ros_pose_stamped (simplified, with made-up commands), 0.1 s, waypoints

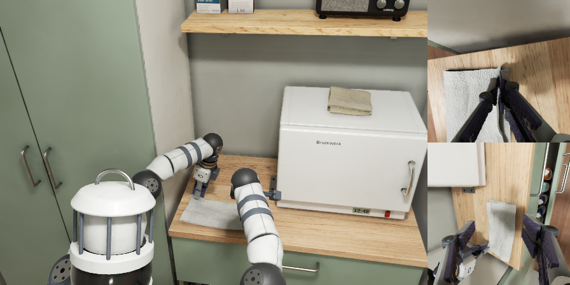R 547 143 1014, 45 38 -81, -62 -52 -59, 80. L 538 408 894, -14 24 -96, 85 52 1, 2. Camera -68 -513 1798, 50 68 -53, 79 -62 -4
right_pose: {position: {x: 0.5469, y: 0.1433, z: 1.0141}, orientation: {x: -0.862, y: 0.402, z: -0.129, w: 0.282}}
right_gripper: {position: 0.0800}
left_pose: {position: {x: 0.5376, y: 0.4081, z: 0.8936}, orientation: {x: -0.484, y: -0.863, z: -0.073, w: 0.121}}
left_gripper: {position: 0.0023}

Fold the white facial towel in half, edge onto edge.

right_pose: {position: {x: 0.5467, y: 0.1436, z: 1.0137}, orientation: {x: -0.862, y: 0.402, z: -0.129, w: 0.282}}
left_pose: {position: {x: 0.5392, y: 0.4098, z: 0.8935}, orientation: {x: -0.485, y: -0.863, z: -0.076, w: 0.119}}
left_gripper: {position: 0.0000}
